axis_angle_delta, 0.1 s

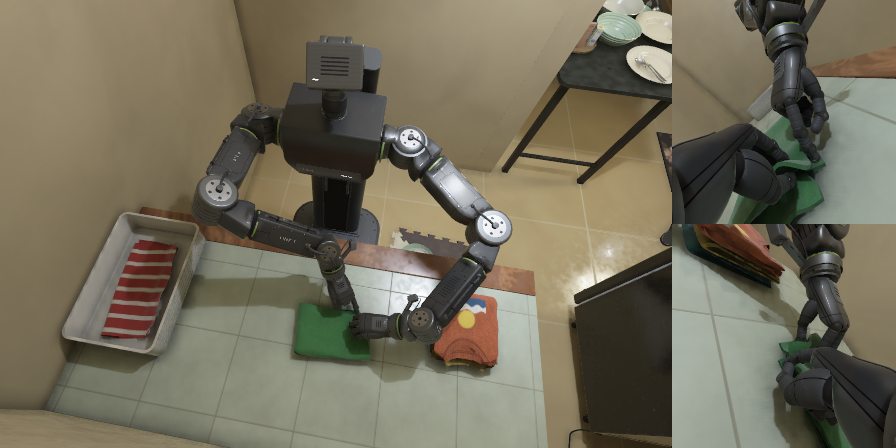R 455 114 872, 0 0 -100, 80 60 0, 0, tips 28 66 79, 24 92 102, 4 34 54, -9 31 50, -19 31 46. L 525 167 883, 2 -32 -95, -7 94 -32, 0, tips 14 -37 102, 17 -50 105, 4 -49 105, -10 -46 102, -24 -47 92. Base. Camera 760 122 1909, -46 -7 -89, -18 98 2

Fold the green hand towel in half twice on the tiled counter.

right position: 0.0 0.0 -0.1; rotation: -0.73 0.69 0.03 0.3; thumb: 0.0 0.0 0.0; index: 0.0 -0.1 0.1; middle: 0.0 0.0 0.0; ring: 0.0 0.0 0.0; little: 0.0 0.0 0.0
left position: 0.0 0.1 0.3; thumb: 0.0 0.3 0.1; index: 0.0 -0.2 0.0; middle: 0.0 -0.6 0.1; ring: -0.1 -1.0 0.1; little: -0.2 -1.0 0.2
base: 0.0 0.0 0.0
